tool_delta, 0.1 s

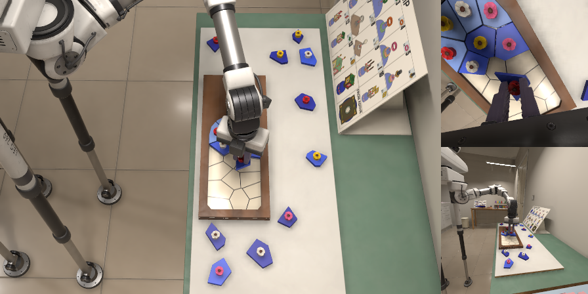R 45 1164 652, 1 100 0, 93 0 -38, 16. Base. Camera 1246, 0 86 50, 100 0 0

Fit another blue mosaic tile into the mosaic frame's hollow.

R502451502501500499484 B500500500
